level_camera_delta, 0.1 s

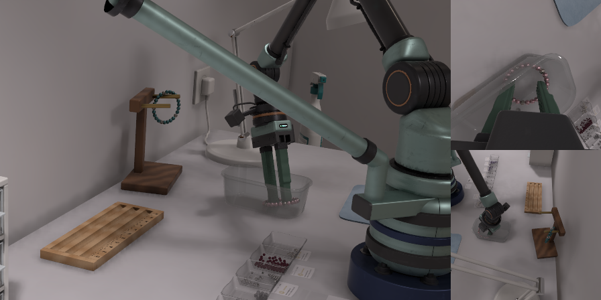R 136 458 1297, 20 92 -34, 47 -40 -79, 32. Camera 483, 2 28 96, 100 -8 0

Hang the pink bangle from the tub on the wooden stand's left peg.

R501503498498500499523
